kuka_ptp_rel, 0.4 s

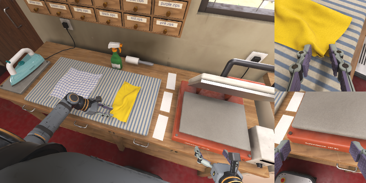R joints -60 40 134 -16 -22 -133, 324 -238 969, 77 17 -61, 19 -98 -4, 106. L joints -11 33 81 82 -63 91, 416 278 850, 29 -63 -72, -91 -42 0, 34. Torso joints 867. Camera 120 20 1589, 54 16 -83, 28 -96 0

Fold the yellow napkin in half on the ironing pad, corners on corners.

R: PTP_REL {A1 0.13, A2 -0.08, A3 0.00, A4 0.39, A5 -0.09, A6 -0.41}
L: PTP_REL {A1 0.56, A2 -0.52, A3 -0.79, A4 -0.40, A5 -0.18, A6 -0.36}
